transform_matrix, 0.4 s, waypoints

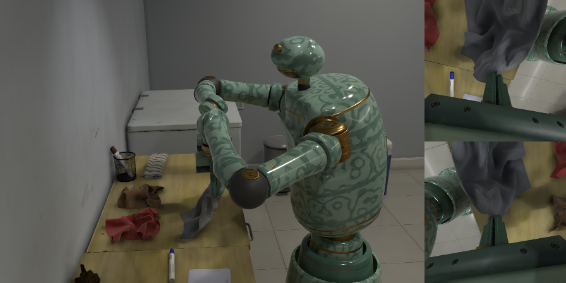R 422 -1 898, 0 0 -100, 100 1 0, 2. L 426 165 896, -2 0 -100, -100 -3 2, 2. Base. Camera 476 1404 1482, -3 -94 -33, -100 4 -3
right matrix: -0.008 1.000 0.002 0.422 1.000 0.008 -0.003 -0.001 -0.003 0.002 -1.000 0.898; gripper: 0.002
left matrix: 0.032 -0.999 -0.019 0.426 -0.999 -0.032 -0.003 0.165 0.002 0.019 -1.000 0.896; gripper: 0.002
base: 0.000 0.000 0.000

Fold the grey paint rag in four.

right matrix: -0.025 1.000 0.003 0.430 1.000 0.025 -0.006 -0.022 -0.006 0.002 -1.000 0.947; gripper: 0.000
left matrix: 0.028 -0.999 -0.018 0.434 -1.000 -0.028 -0.003 0.152 0.003 0.018 -1.000 0.944; gripper: 0.000
base: 0.000 0.001 0.000
